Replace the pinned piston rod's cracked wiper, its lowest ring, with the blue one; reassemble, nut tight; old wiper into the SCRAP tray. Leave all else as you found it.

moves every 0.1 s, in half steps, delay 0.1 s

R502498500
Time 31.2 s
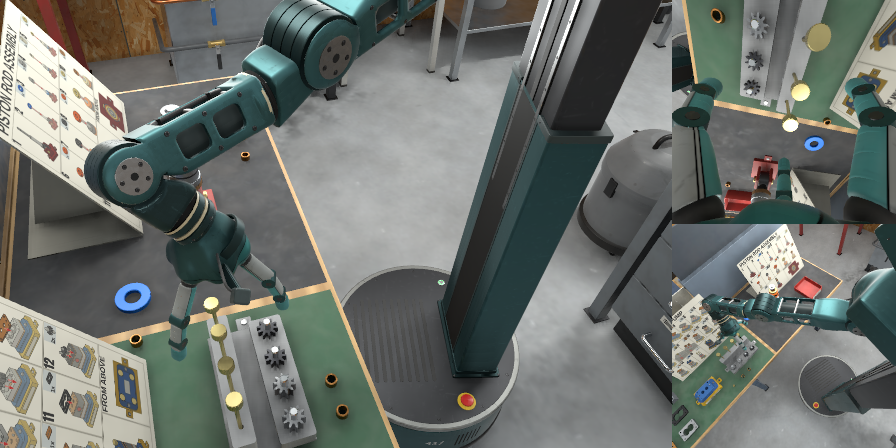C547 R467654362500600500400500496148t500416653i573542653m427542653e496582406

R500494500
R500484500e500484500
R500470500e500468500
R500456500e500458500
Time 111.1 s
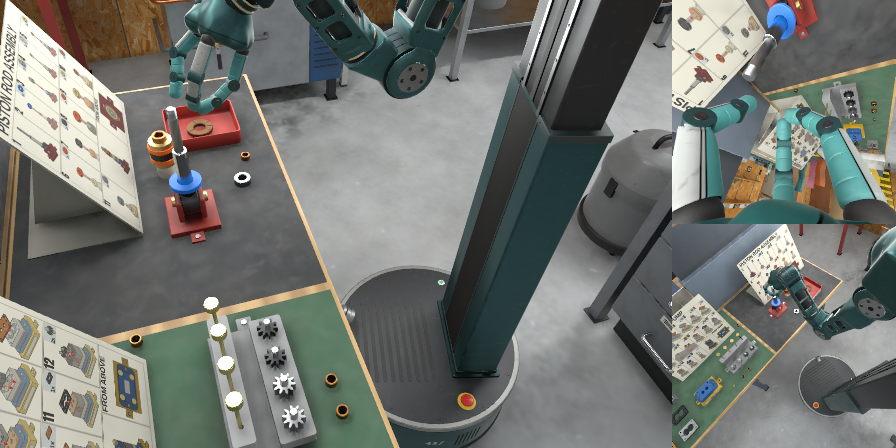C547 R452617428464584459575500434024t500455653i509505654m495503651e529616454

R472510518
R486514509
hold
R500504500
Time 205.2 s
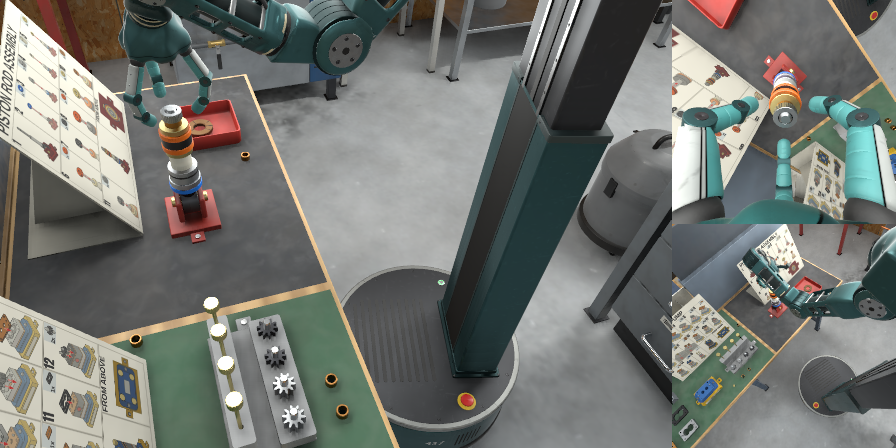C547 R441625435500600500553500415073t500455652i539522653m462522652e504599442

R500466500500466500500
R500472500500466500500
R500476500500466500500
R502478500500464500500i501501500
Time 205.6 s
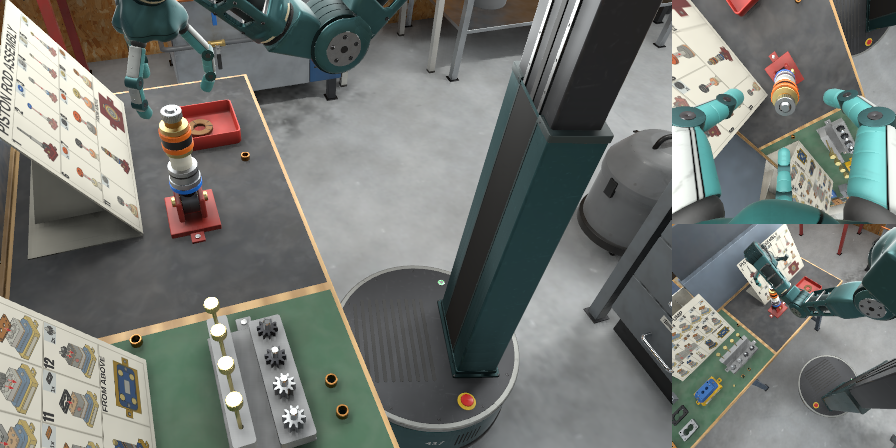C547 R441618435500600500572501431104t500439652i552530653m448530652e503599442

R502478500500464500500
R500478502500466500500
R500478502498468500500
R500484500498476500500
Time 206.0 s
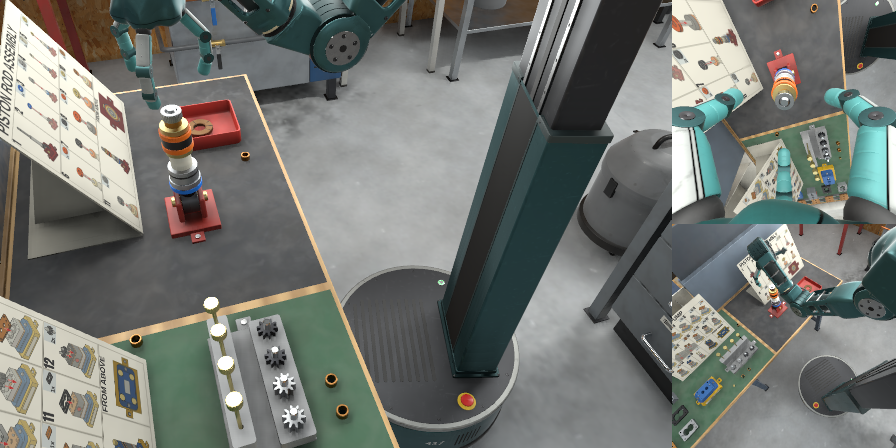C547 R441613435500600501587501452106t500439652i553530653m447531652e503599443

R500490500500484500500
R500494500500492500500
hold
hold
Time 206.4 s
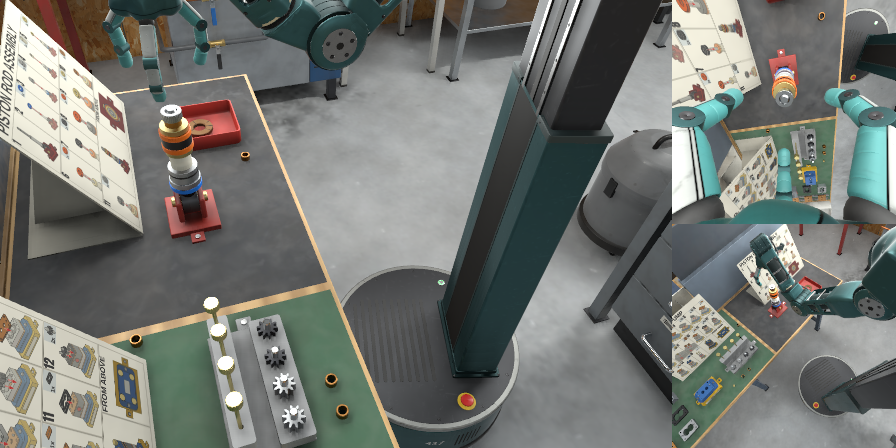C547 R441611435500600500593500464106t500439652i553531653m447531652e502599444

hold
hold
hold
hold
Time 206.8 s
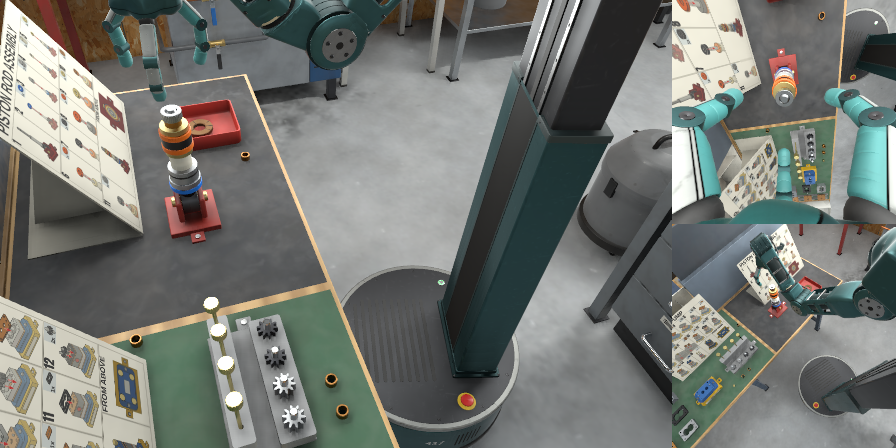C547 R441610435500600500593500464106t500439652i553531653m447531652e502599444

hold
hold
hold
hold
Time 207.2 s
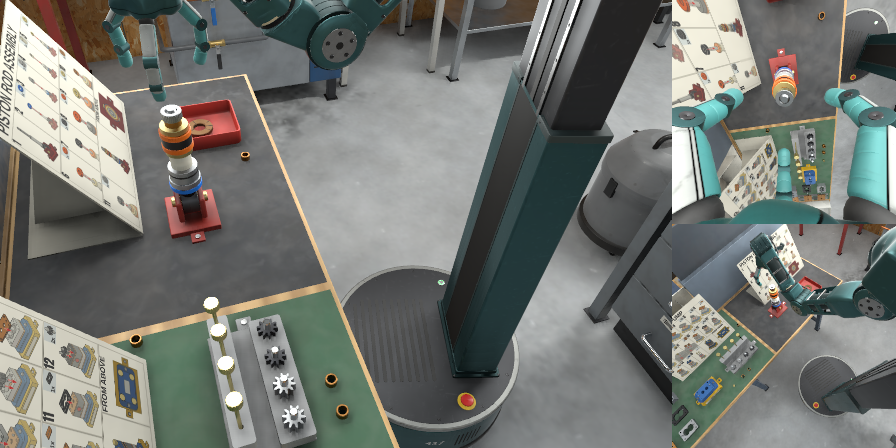C547 R441610435500600500593500464106t500439652i553531653m447531652e502599444

done
